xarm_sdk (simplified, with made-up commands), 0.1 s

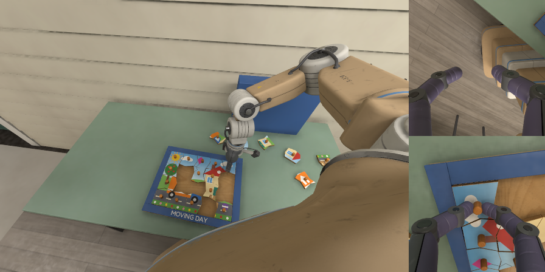R 300 -293 35, 0 1 -100, -62 79 0, 7, tips 0 -11 146, 0 13 147. L 319 289 327, 0 -1 -100, -4 -100 1, 35, tips 0 26 146, 0 -26 146. Base. Head -31 52. Camera 85 -39 627, 53 -32 -78, -52 -85 0
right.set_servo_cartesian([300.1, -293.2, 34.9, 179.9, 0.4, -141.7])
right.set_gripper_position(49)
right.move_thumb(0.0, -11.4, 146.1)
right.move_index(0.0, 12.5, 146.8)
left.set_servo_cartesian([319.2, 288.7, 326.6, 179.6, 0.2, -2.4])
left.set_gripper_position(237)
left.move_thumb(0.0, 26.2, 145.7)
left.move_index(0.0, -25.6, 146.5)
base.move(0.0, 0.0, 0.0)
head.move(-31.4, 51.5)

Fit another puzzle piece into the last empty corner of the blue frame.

right.set_servo_cartesian([299.7, -293.6, 34.7, 179.9, 0.4, -141.8])
right.set_gripper_position(84)
right.move_thumb(0.0, -14.8, 146.1)
right.move_index(0.0, 16.0, 146.9)
left.set_servo_cartesian([319.2, 288.6, 326.6, 179.7, 0.1, -2.4])
left.set_gripper_position(240)
left.move_thumb(0.0, 27.0, 145.8)
left.move_index(0.0, -25.7, 146.4)
